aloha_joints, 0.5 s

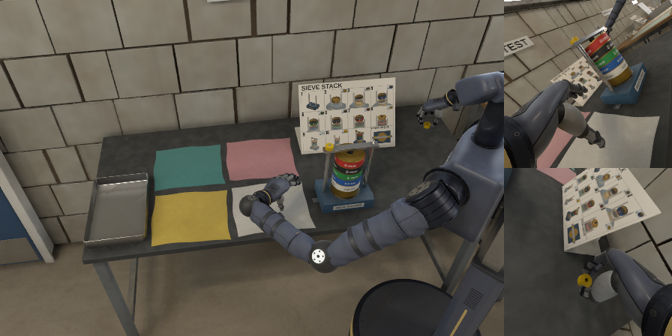R joints 89 104 -114 105 102 -31 -29, 385 -513 112, 1 0 -100, 95 31 1, 21, tips 15 26 124, 24 61 126, 6 63 125, -11 42 56, -22 42 51. L joints 38 36 -29 62 117 -84 -89, 552 205 118, 2 -57 -82, -3 82 -58, 96, tips 15 12 123, 21 -106 124, 4 -106 125, -13 -107 122, -28 -104 102. Torso joints 702. Base. Camera -143 1088 1324, 51 -51 -69, -73 -69 -3
[0.661, 0.632, -0.509, 1.090, 2.044, -1.460, -1.558, 1.00, 0.015, 0.012, 0.123, 0.021, -0.106, 0.124, 0.004, -0.106, 0.125, -0.013, -0.107, 0.122, -0.028, -0.104, 0.102, 1.547, 1.818, -1.985, 1.829, 1.788, -0.538, -0.508, 0.22, 0.015, 0.026, 0.124, 0.024, 0.061, 0.126, 0.006, 0.063, 0.125, -0.011, 0.042, 0.056, -0.022, 0.042, 0.051, 0.702, 0.000, 0.000, 0.000]

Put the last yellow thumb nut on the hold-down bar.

[0.660, 0.633, -0.509, 1.091, 2.044, -1.460, -1.557, 1.00, 0.015, 0.012, 0.123, 0.021, -0.106, 0.124, 0.004, -0.106, 0.125, -0.013, -0.107, 0.122, -0.028, -0.104, 0.102, 1.550, 1.823, -1.987, 1.843, 1.814, -0.552, -0.562, 0.07, 0.016, 0.041, 0.120, 0.023, 0.054, 0.123, 0.005, 0.056, 0.122, -0.011, 0.042, 0.056, -0.022, 0.042, 0.051, 0.702, 0.000, 0.000, 0.000]
